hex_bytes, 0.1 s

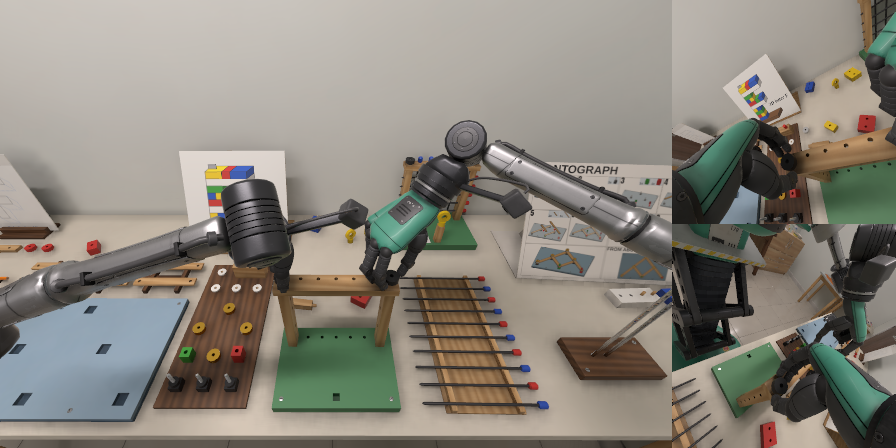R 91 359 300, 0 100 0, -88 0 -47, 26, tips 15 26 124, 23 68 126, 6 67 126, -10 40 66, -22 39 59. L -89 357 298, 0 100 0, 30 0 -95, 29, tips 15 -25 124, 24 -69 125, 6 -69 125, -10 -40 66, -21 -39 60. Base. Head 0 35. Camera 1355, 0 64 77, 100 0 0

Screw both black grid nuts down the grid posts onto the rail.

7FE7FE8048008088A1C328028118008007D17FF8007DF8058017FF8118008008008008008008027FF89AC448008138067FF81280780081180780080D7FF800800800800800800800800
